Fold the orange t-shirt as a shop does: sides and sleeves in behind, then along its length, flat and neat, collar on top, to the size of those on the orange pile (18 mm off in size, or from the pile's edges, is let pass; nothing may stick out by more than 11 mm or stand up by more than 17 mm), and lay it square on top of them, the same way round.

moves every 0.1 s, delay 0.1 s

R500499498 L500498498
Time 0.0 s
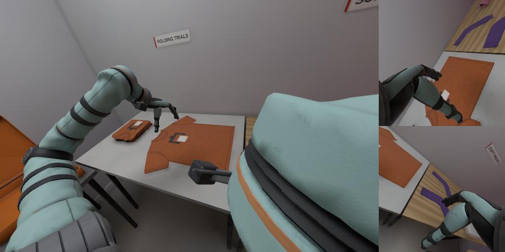C534 R526563272500600500566500575080t513490603i518589604m503590605e578506224 L468564344500600500434500425081t513510603i518411604m503410605e392556304 E542524

Re502506504
Re505513509
Re508517511
Re506514509
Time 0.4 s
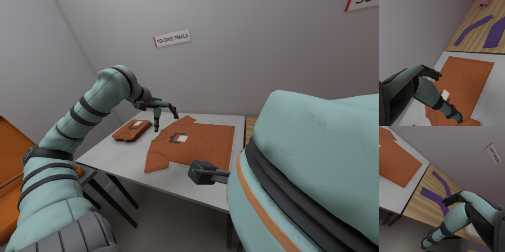C534 R526563272500600500566500575080t513490603i518589604m503590605e579509226 L468564344500600500434500425081t513510603i518411604m503410605e393556304 E542524

R500499499
hold
hold
hold
B501503502
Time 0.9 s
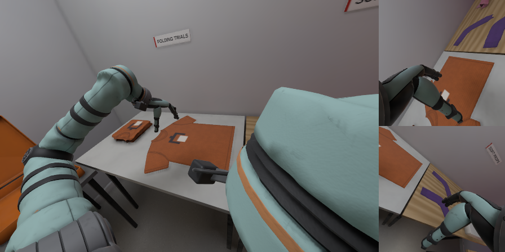C534 R526563272500600500566500575080t513490603i518589604m503590605e580512228 L468564344500600500434500425081t513510603i518411604m503410605e392556304 E542524

B504511507
B508521513
B512531519
B515540524
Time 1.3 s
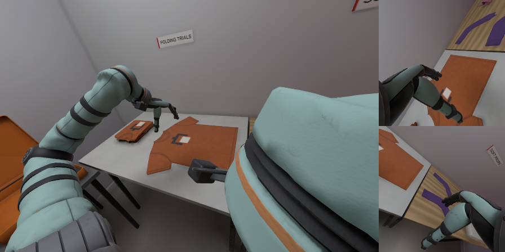C534 R526563273500600500566500575080t513490603i518589604m503590605e579512230 L468564345500600501434500425081t513510603i518411604m503410605e391557306 E542524

B517547529
B519554533
B521558536
B522561538
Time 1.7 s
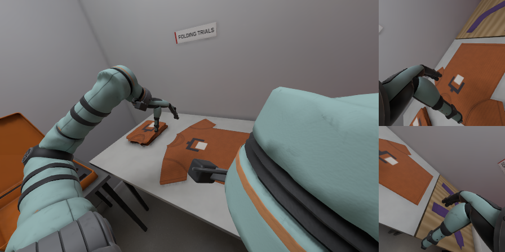C534 R526563272500600500566500575080t513490603i518589604m503590605e579512229 L468564344500600500434500425081t513510603i518411604m503410605e392556304 E542524

B522562538
B521560537
B520557536
B519553533
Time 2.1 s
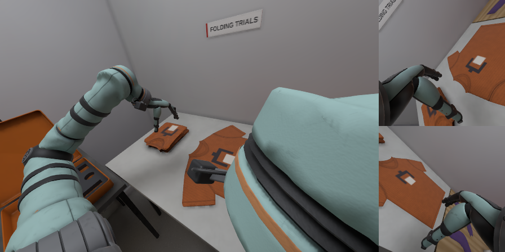C534 R526563272500600499566500575080t513490603i518589604m503590605e580512227 L468565344500600500434500425081t513510603i518411604m503410605e392556303 E542524

B517546528
B514537523
B510528518
B507518511
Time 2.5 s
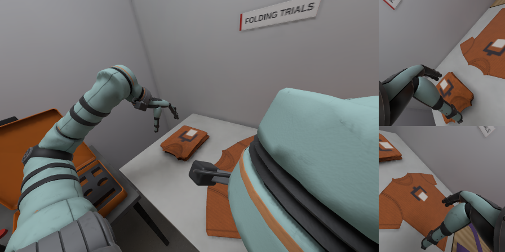C534 R526563271500600499566500575080t513490603i518589604m503590605e581512226 L469565343500600500434500425081t513510603i518411604m503410605e393556303 E542524

B503508504
hold
hold
hold
